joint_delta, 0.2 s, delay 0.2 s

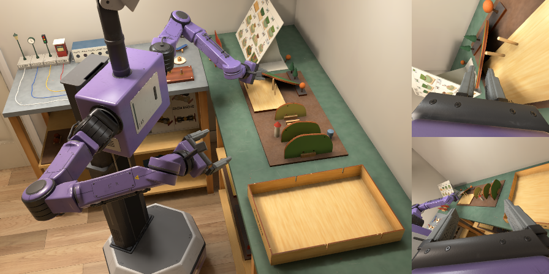R joints 137 85 58 114 138 59 -47, 479 -212 1225, 32 90 -31, 81 -42 -40, 94. L joints 81 107 74 131 -14 91 -5, 396 575 959, 44 74 -50, -16 -49 -86, 24. Torso joints 770. Base. Camera 832 -1015 2053, -32 67 -67, 92 38 -6

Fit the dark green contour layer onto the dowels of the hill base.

R500500500500500501500500 L507461510462531565476500 B500500500
